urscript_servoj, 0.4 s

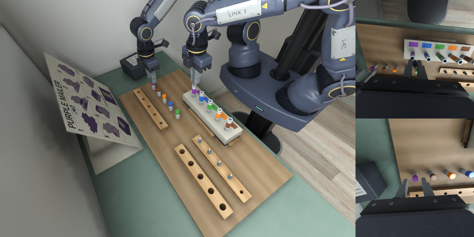R joints 7 29 -8 93 -19 55 0, 480 -338 83, 0 0 -100, 6 100 0, 36. L joints -45 47 6 79 -19 71 55, 392 -135 163, 0 1 -100, 6 100 1, 12. Torso joints 466. Camera 742 252 611, -33 -50 -80, -80 59 -4
servoj([0.1257, 0.5115, -0.1398, 1.6152, -0.3324, 0.9598, 0.0000]) # right
rq_move(171) # right
servoj([-0.7826, 0.8271, 0.1052, 1.3824, -0.3234, 1.2308, 0.9570]) # left
rq_move(228) # left
set_torso([0.466])

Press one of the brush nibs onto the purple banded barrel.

servoj([0.1250, 0.5096, -0.1404, 1.6168, -0.3336, 0.9595, 0.0007]) # right
servoj([-0.7930, 0.8462, 0.1066, 1.3763, -0.3223, 1.2162, 0.9690]) # left
rq_move(255) # left
